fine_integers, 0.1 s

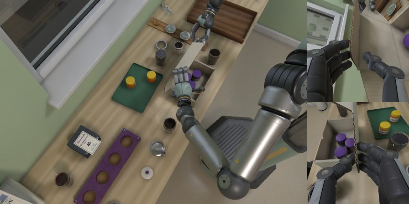R 577 39 179, -29 82 -50, 95 33 -1, 0, tips 0 -10 145, 23 6 146, 0 7 147, -23 7 146. L 449 272 250, 75 -64 -17, -30 -10 -95, 21, tips 0 18 145, 23 -22 147, 0 -20 146, -23 -18 147. Base. Camera 57 777 1288, 32 -27 -91, -65 -76 0
57668,3924,17928,-12705,-17727,-7232,0,0,-960,14474,2303,648,14628,0,656,14671,-2303,689,14630,44881,27164,24987,-11621,18161,-17324,2053,0,1846,14503,2303,-2154,14662,0,-1978,14650,-2303,-1788,14687,0,0,0

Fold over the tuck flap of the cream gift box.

57653,3917,17948,-12710,-17723,-7228,43,0,27,14049,2303,123,14460,0,107,14454,-2303,130,14392,44453,28070,26042,-13394,18640,-17431,3619,0,2689,14498,2303,-3155,14496,0,-2570,14621,-2303,-2538,14643,-3,1,5
